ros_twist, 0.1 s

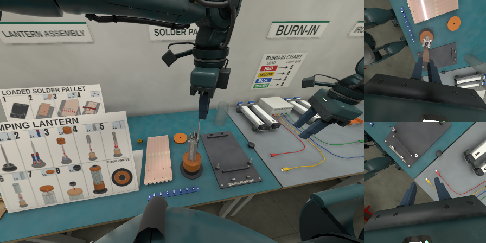R 329 -456 999, 8 17 -98, 86 -51 -1, 46. L 366 -120 1086, -1 -2 -100, 86 -51 0, 15. Base. Camera 113 -15 1278, 75 -14 -64, -18 -98 0

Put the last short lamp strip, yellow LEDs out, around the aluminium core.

right_twist: {linear: {x: 0.000, y: 0.000, z: 0.000}, angular: {x: 0.00, y: 0.00, z: 0.00}}
right_gripper: {position: 0.046}
left_twist: {linear: {x: 0.000, y: 0.000, z: -0.038}, angular: {x: 0.00, y: 0.00, z: 0.00}}
left_gripper: {position: 0.011}
cmd_vel: {linear: {x: 0.000, y: 0.000}, angular: {z: 0.00}}
